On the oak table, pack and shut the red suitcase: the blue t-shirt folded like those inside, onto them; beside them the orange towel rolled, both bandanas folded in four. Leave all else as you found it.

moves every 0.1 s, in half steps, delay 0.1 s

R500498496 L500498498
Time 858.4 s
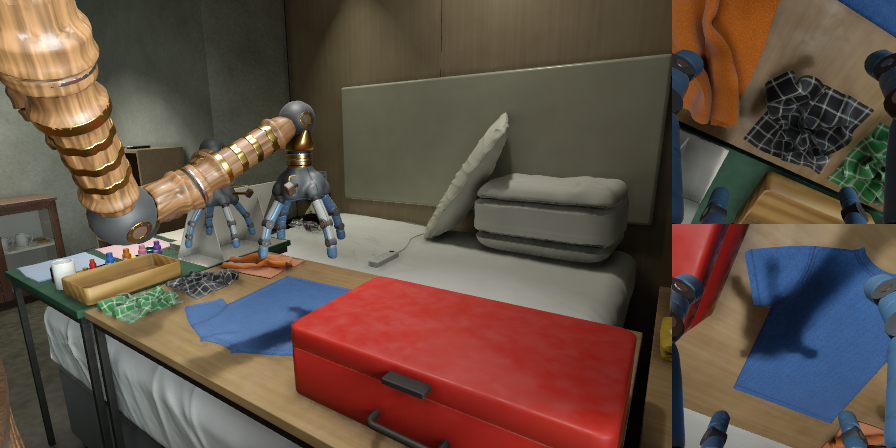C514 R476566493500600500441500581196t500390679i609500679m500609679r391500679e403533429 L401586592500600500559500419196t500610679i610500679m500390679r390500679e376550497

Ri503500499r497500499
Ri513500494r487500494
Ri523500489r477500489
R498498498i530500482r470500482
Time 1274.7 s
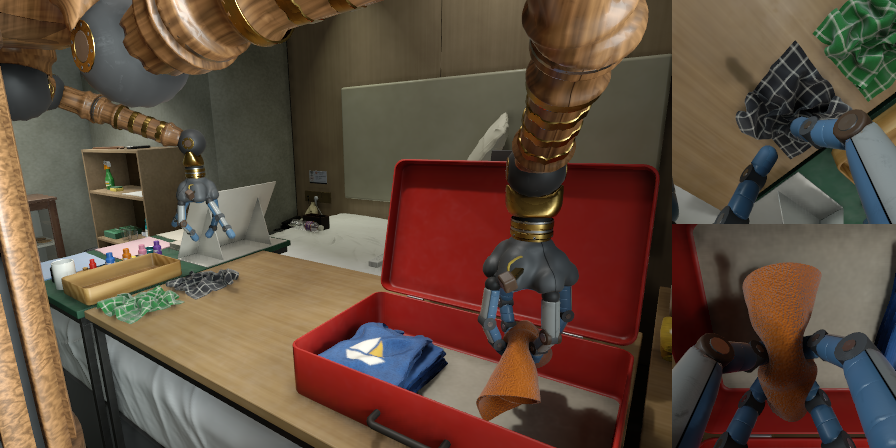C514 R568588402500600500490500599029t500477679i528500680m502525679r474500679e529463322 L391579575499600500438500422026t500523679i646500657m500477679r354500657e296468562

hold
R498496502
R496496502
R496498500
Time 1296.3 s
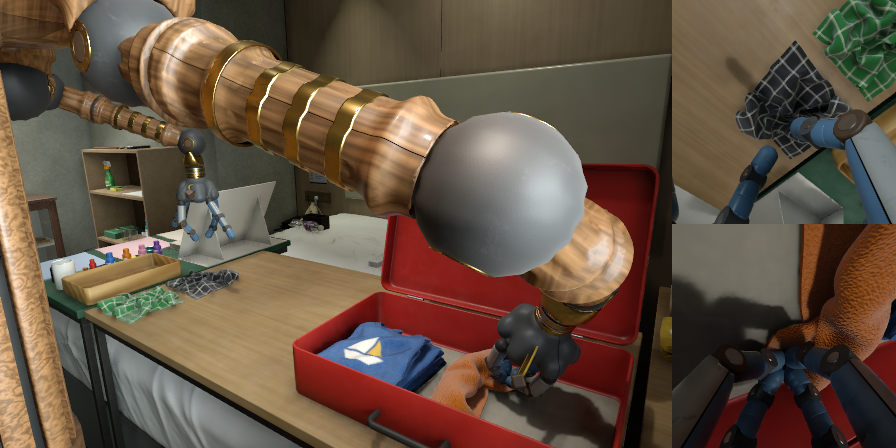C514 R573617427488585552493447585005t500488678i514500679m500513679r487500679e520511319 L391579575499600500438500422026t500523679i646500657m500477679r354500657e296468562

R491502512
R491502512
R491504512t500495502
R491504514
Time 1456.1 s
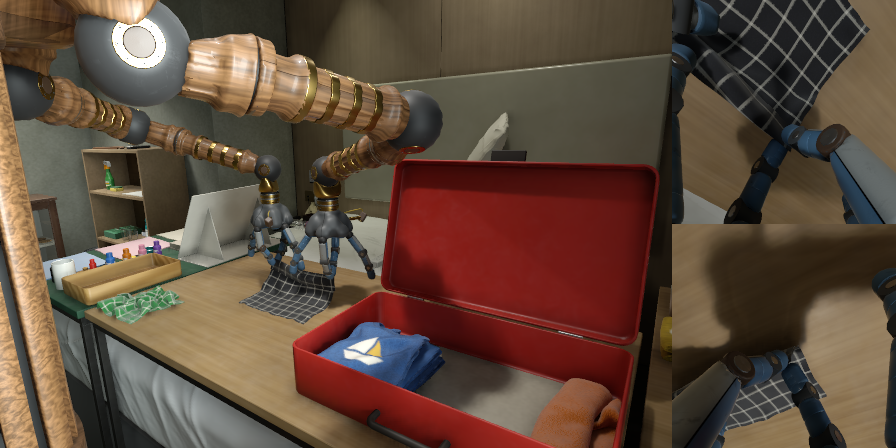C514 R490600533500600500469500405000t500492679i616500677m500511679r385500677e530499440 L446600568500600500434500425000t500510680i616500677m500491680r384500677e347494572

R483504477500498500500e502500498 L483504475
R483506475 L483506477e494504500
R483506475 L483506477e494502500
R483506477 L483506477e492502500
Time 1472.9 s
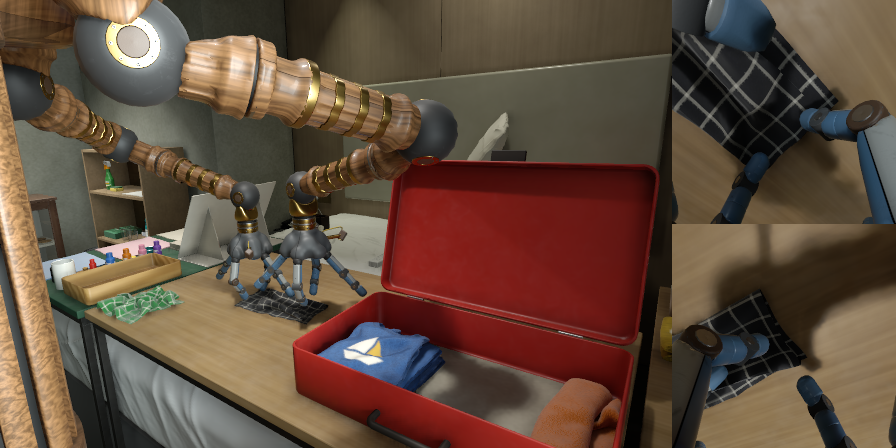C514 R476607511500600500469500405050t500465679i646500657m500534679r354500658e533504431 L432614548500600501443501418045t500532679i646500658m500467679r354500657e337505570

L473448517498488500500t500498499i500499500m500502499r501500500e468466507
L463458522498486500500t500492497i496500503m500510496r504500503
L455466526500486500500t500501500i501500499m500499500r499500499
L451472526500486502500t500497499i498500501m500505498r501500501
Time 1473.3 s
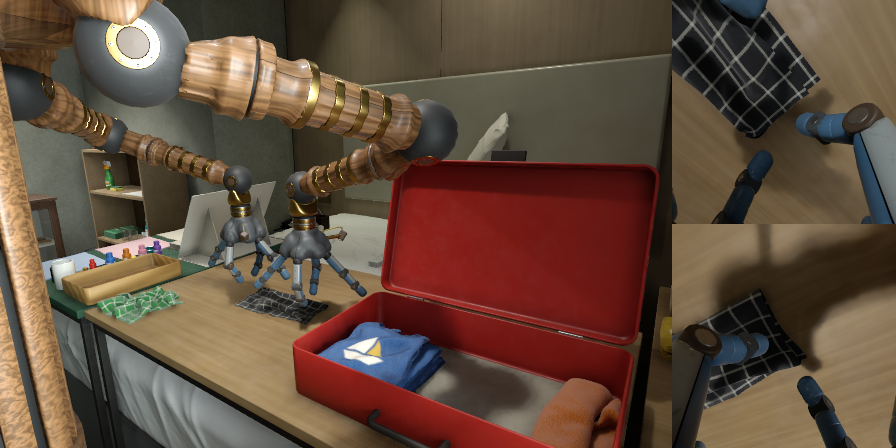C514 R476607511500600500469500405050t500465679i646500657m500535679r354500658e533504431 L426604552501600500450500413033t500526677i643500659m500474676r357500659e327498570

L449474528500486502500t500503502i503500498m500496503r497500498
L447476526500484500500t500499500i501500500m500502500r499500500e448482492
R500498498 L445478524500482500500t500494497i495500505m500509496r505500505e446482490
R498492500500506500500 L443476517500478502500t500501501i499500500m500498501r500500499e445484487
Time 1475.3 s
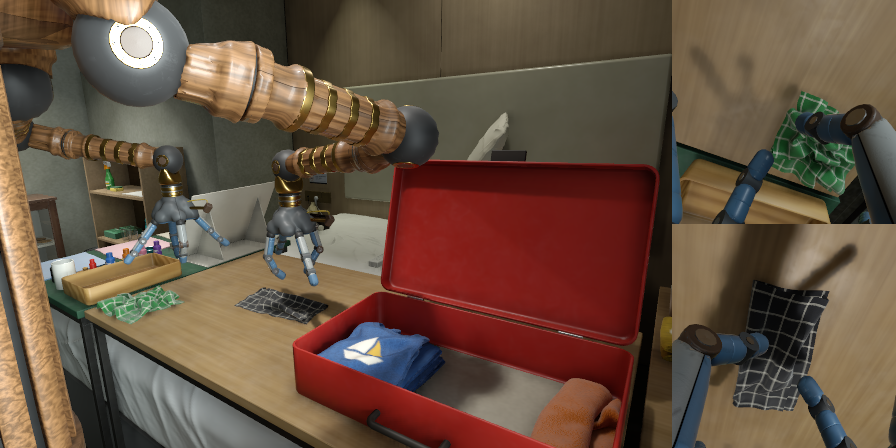C514 R465594523500600500406500467050t500465679i646500657m500535679r354500658e527507441 L378590555500600500556500417040t500530679i640500663m500470678r356500659e276496548

R489498512500534500500 L492498492500486502500
R489500512500534500500
R489500512502534500500
R488498509502534498500e487506515 L500498498500500500500
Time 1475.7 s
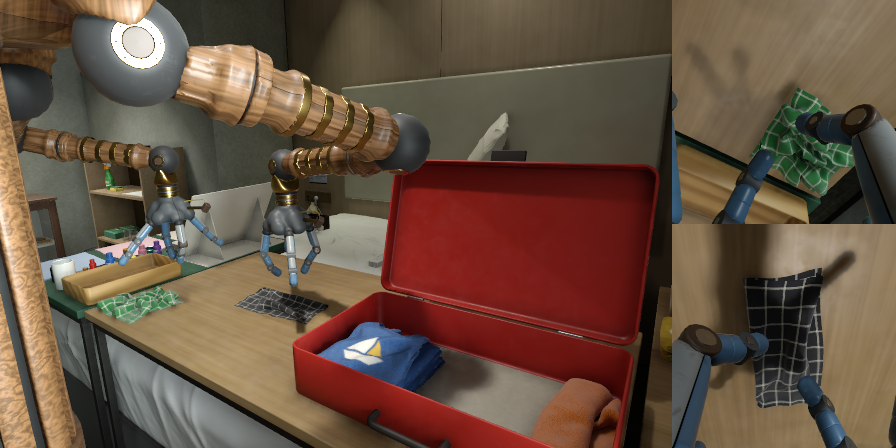C514 R463594527500600500400500493050t500465679i646500657m500535679r354500658e524510443 L376589554500600500563500422040t500530679i640500663m500470678r354500658e275497547

R488498509500536498500e487504517
R487498511500536500500
R489498512500534500500 L500498496
R492498510500534500500
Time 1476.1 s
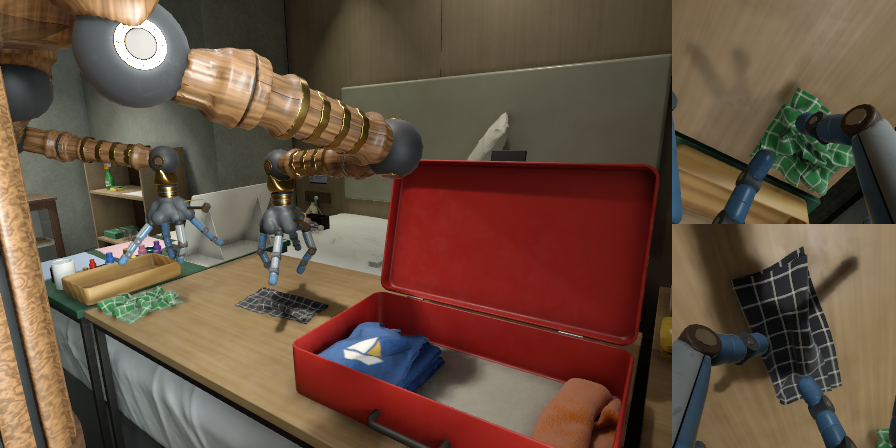C514 R460594530500600500402500521050t500465679i646500657m500535679r354500658e521512446 L376589554500600500563500422040t500530679i640500663m500470678r354500657e275497547

R490500510500534500500
R490498510502534500500
R490498510502534500500
R492500508500532500500e487506511
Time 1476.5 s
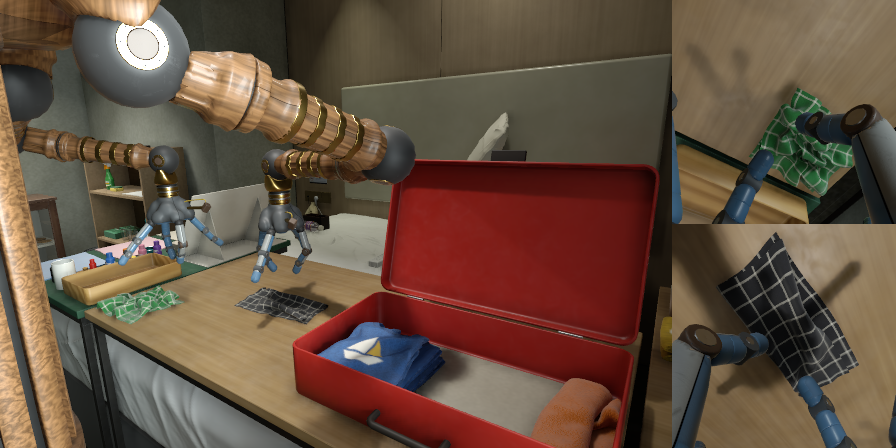C514 R458594532500600500411500546050t500465679i646500657m500535679r354500658e518515448 L376589554500600500563500422040t500530679i640500663m500470678r354500657e275497547

R492498506500528500500
R494496504502520500500
R496498502502512500500
R498498500500506500500
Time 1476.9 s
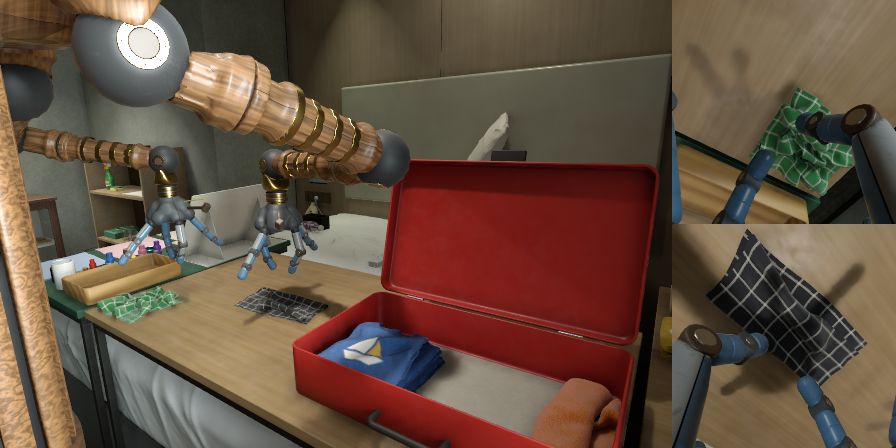C514 R457594534500600500421500562050t500465679i646500657m500535679r354500658e517516449 L376589554500600500563500422040t500530679i640500663m500470678r354500657e275497547

hold
hold
hold
R500504498
R500510498
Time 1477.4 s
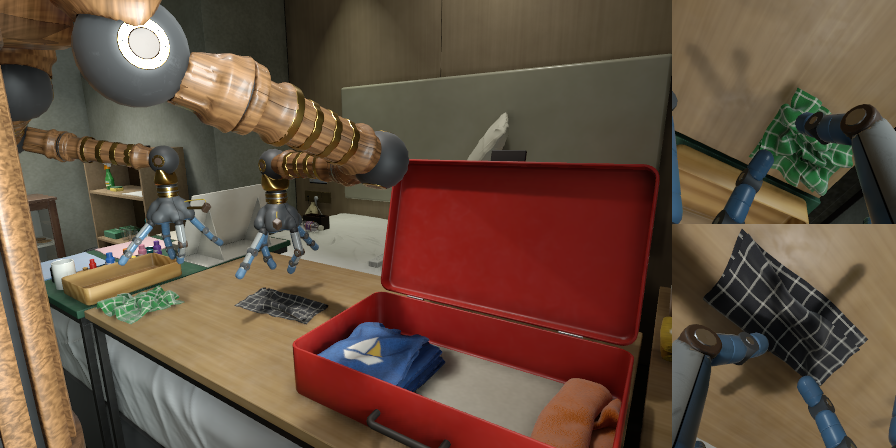C514 R456594534500600500422500563050t500465679i646500657m500535679r354500658e517516450 L376589554500600500563500422040t500530679i640500663m500470678r354500657e275497547

R500518496500498500500
R500524496502496500500
R498528498502496500500
R498530498
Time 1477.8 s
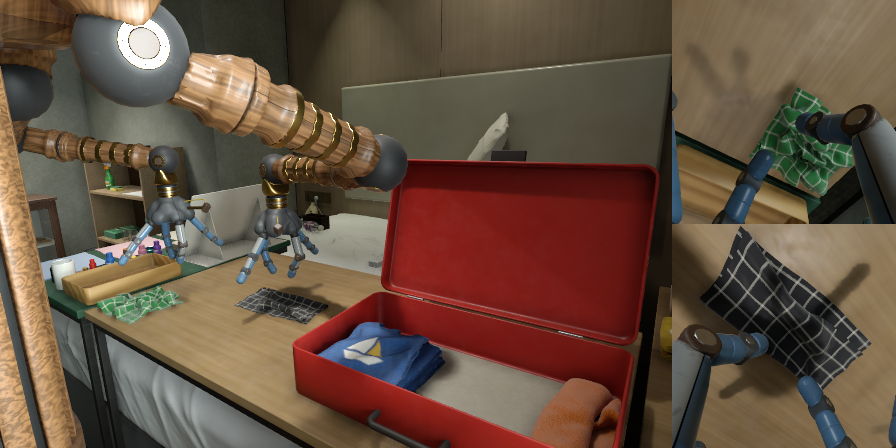C514 R456599534500600500421500562050t500465679i646500657m500535679r354500658e516519449 L376589554500600500563500422040t500530679i640500663m500470678r354500657e275497547

R498532498500496500500
R500532498e492508504
R500532496502496500500
R500532498
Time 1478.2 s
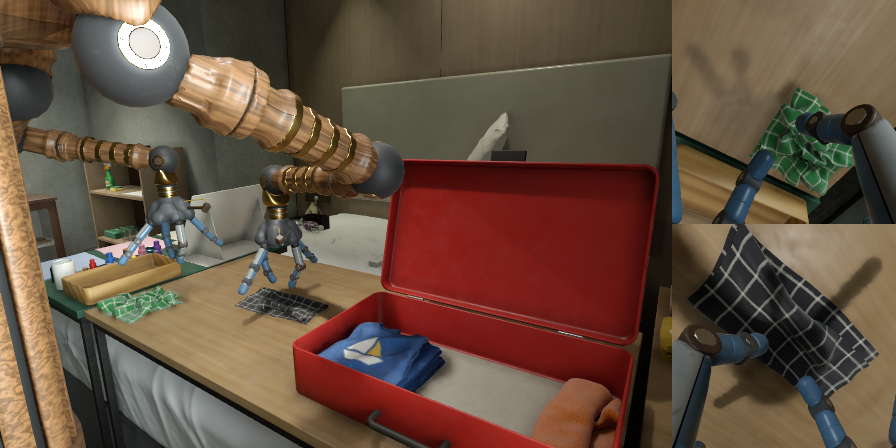C514 R456606534500600500420500560050t500465679i646500657m500535679r354500658e514522449 L376589554500600500563500422040t500530679i640500663m500470678r354500657e275497547

R500534496500498500500
R498532496500498500500
R498528498502498500500
R498524498502498500500
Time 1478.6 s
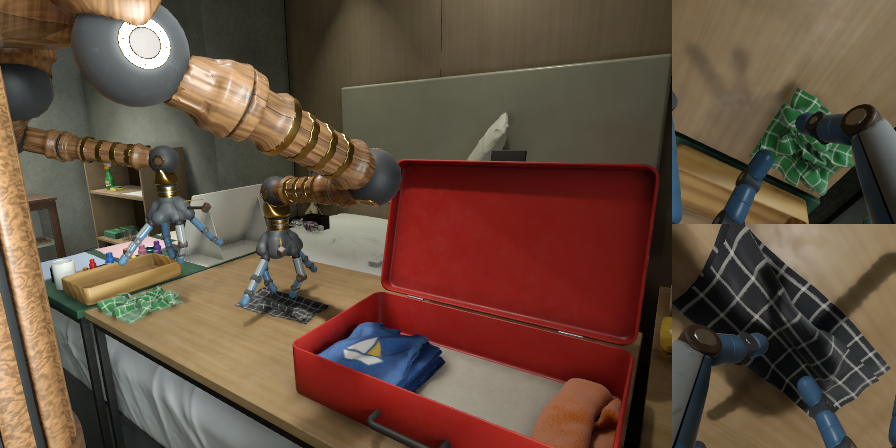C514 R456614534500600500419500558050t500465679i646500657m500535679r354500658e512525448 L376589554500600500563500422040t500530679i640500663m500470678r354500657e275497547

R500518496
R500512496
R500506498
hold
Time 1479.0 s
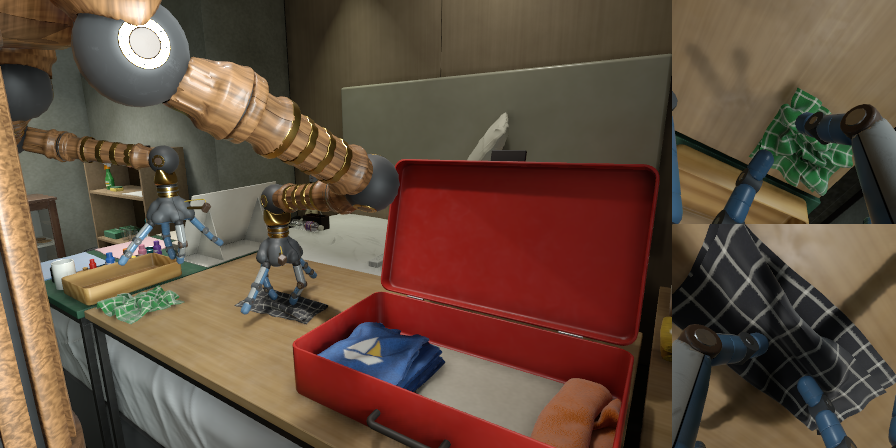C514 R456618534500600500418500558050t500465679i646500657m500535679r354500658e512527448 L376589554500600500563500422040t500530679i640500663m500470678r354500657e275497547

hold
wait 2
R500500496
R500502496
R500502498
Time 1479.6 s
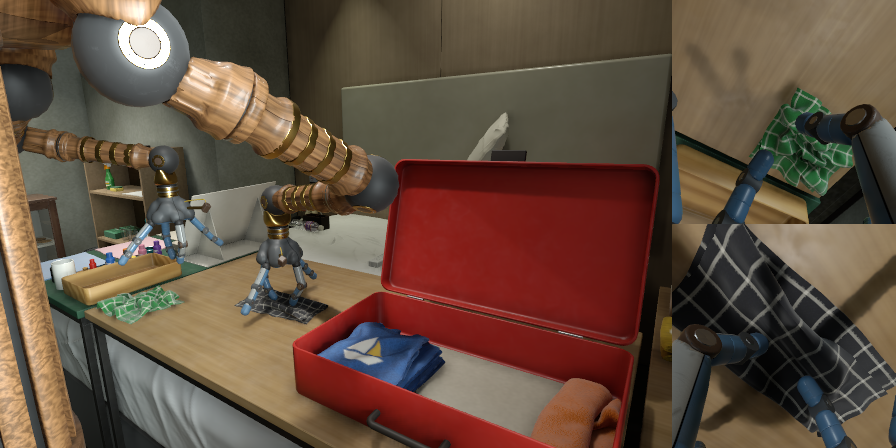C514 R456618534500600500418500558050t500465679i646500657m500535679r354500658e512527448 L376589554500600500563500422040t500530679i640500663m500470678r354500657e275497547

hold
R500500498
hold
R500500496
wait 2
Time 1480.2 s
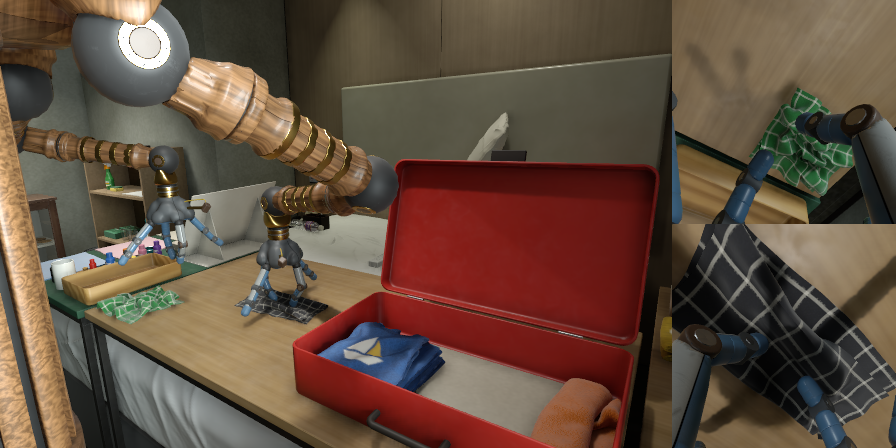C514 R456619534500600500418500558050t500465679i646500657m500535679r354500658e511527448 L376589554500600500563500422040t500530679i640500663m500470678r354500657e275497547

hold
R500500498
R500502498
hold
hold
R500502498
R500504498
Rm501500500
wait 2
Rt500505500m500495500
hold
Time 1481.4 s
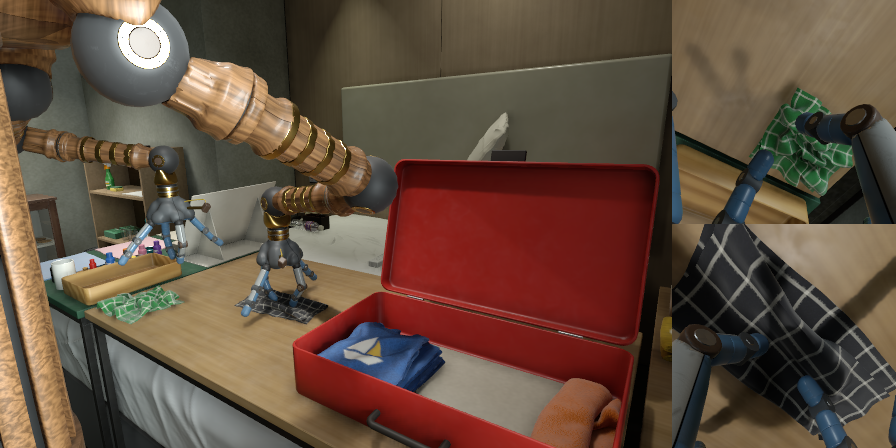C514 R456619534500600500418500558047t500467679i646500657m500533679r354500658e511528448 L376589554500600500563500422040t500530679i640500663m500470678r354500657e275497547

Rt500505500m500495500
Rt500505500m500495500
Rt500504500m500495500
Rt500504500m500495500
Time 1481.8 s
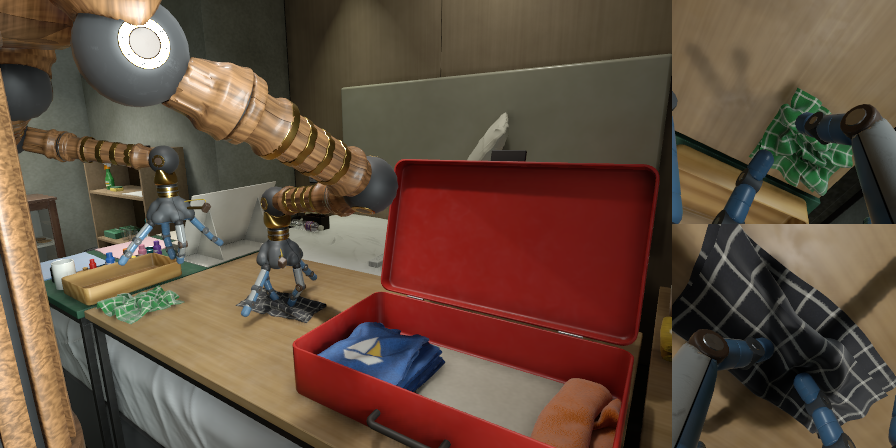C514 R456619534500600500418500558033t500474678i646500657m500527679r354500658e511528448 L376589554500600500563500422040t500530679i640500663m500470678r354500657e275497547

Rt500504500m500495500
Rt500504500m500496500
Rt500504500m500496500
Rt500504500m500496500
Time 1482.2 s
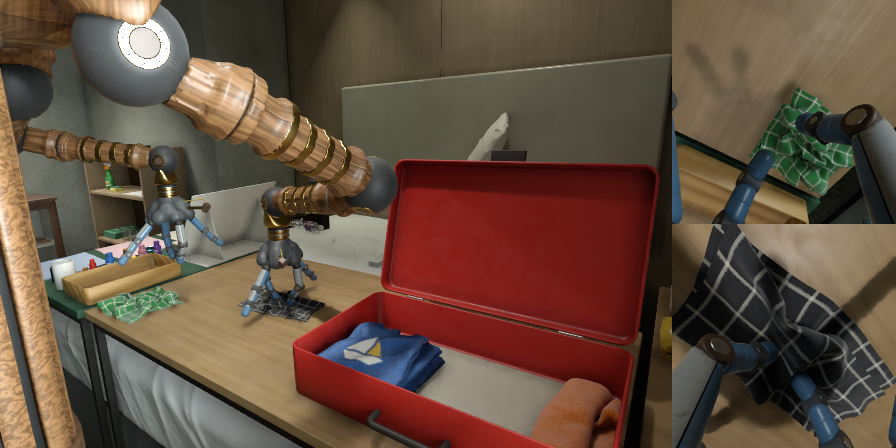C514 R456619534500600500418500558022t500479678i646500657m500521678r354500658e511528448 L376589554500600500563500422040t500530679i640500663m500470678r354500657e275497547

Rt500504501m500496501
Rt500503501m500496501
R500504496t500504500m500496500
Rt500505500m500495500
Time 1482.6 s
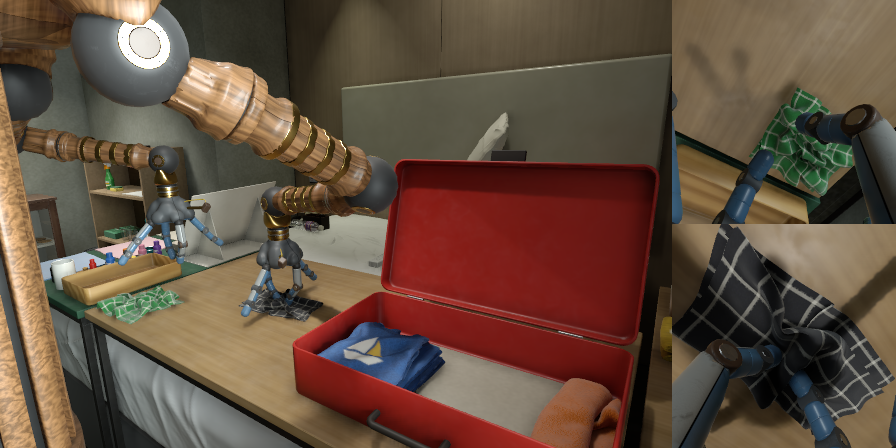C514 R456619534500600501418500558012t500485679i646500657m500516679r354500658e511528448 L376589554500600500563500422040t500530679i640500663m500470678r354500657e275497547

Rt500504500m500495500
Rt500504500m500496500
Rt500504500m500496500
R500502496t500504500m500496500
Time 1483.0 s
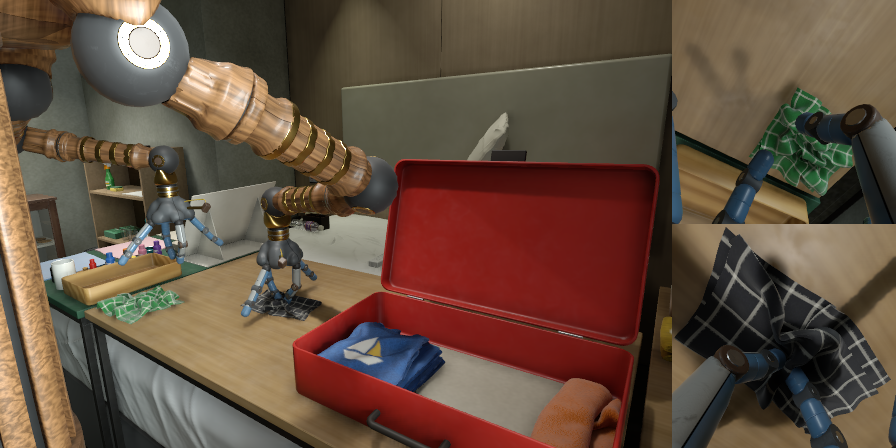C514 R456619534500600501418500558001t500490679i646500657m500511679r354500658e511528448 L376589554500600500563500422040t500530679i640500663m500470678r354500657e275497547

Rt500500499m500499500
Rt500508495i498500502m500488493r502500501
Rt500515491i494500505m500479486r505500505
Rt500520488i491500508m499473481r508500506
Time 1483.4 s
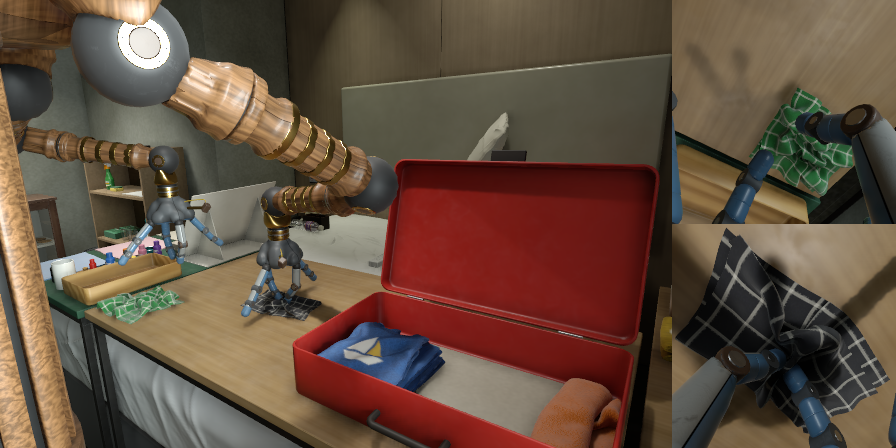C514 R456619534500600501418500558000t500490679i644500660m501510679r357500660e511528448 L376589554500600500563500422040t500530679i640500663m500470678r354500657e275497547

Ri492500506r508500506
Ri492500506r508500506
Ri492500506r508500505
R500504496i492500505r508500505
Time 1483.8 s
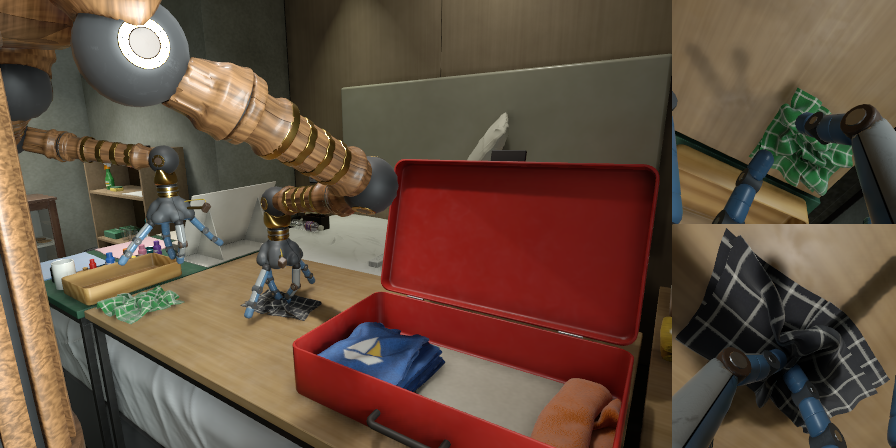C514 R456619534500600501418500558000t500490679i633500668m501510679r367500667e511528448 L376589554500600500563500422040t500530679i640500663m500470678r354500657e275497547

Ri492500505r508500505
Rr508500505
Ri494500503r509500505
Ri495500503r509500504
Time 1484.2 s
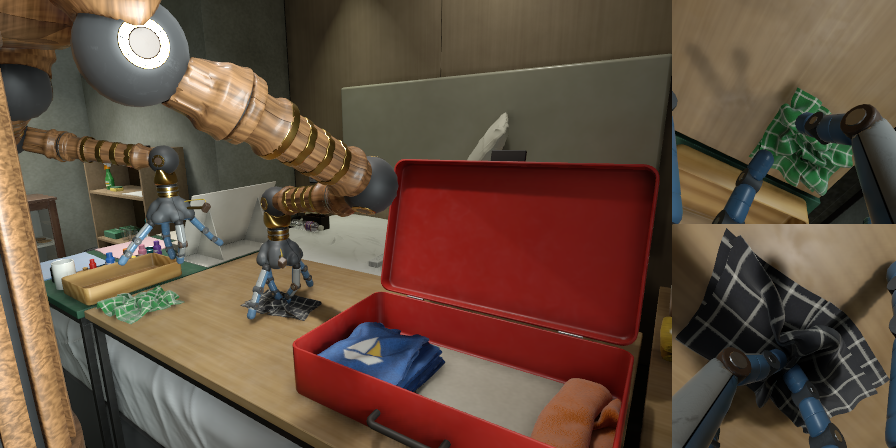C514 R456619534500600501418500558000t500490679i625500673m501510679r377500673e511528448 L376589554500600500563500422040t500530679i640500663m500470678r354500657e275497547

Ri495500503r507500504
Ri496500502
Ri498500501
Ri499500500
